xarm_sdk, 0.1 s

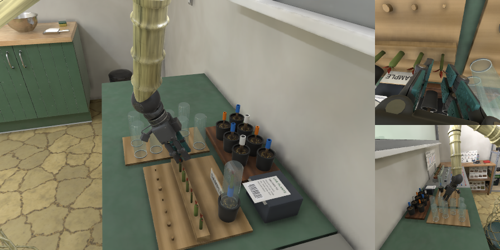R 667 -326 74, 28 -37 -89, 81 59 1, 28. Base. Camera 133 -760 644, 66 51 -55, 62 -79 1
arm.set_servo_cartesian([667.1, -326.3, 74.4, 179.5, 27.7, 126.0])
arm.set_gripper_position(211)
base.move(0.0, 0.0, 0.0)

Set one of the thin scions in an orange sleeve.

arm.set_servo_cartesian([666.4, -326.0, 74.7, 179.5, 27.7, 125.9])
arm.set_gripper_position(135)
